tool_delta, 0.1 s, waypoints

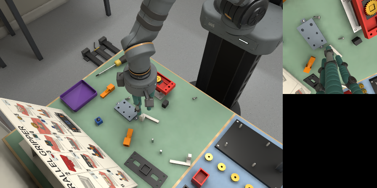R -21 735 457, 1 100 1, 51 -1 86, 30. Base. Camera 809, -3 82 57, 100 3 0

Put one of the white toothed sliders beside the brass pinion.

R497481502501500498501 B500501500
